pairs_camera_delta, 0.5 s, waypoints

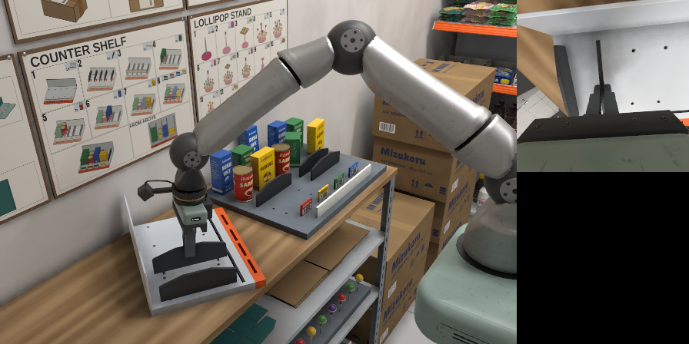R -147 164 1036, -7 90 42, -35 -42 84, 5. Base. Camera 688, -3 -89 -45

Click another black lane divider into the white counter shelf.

position x=-1 y=+8 z=+4 rotation rx=-0.8 ry=+0.0 rz=+0.0 grip=-5
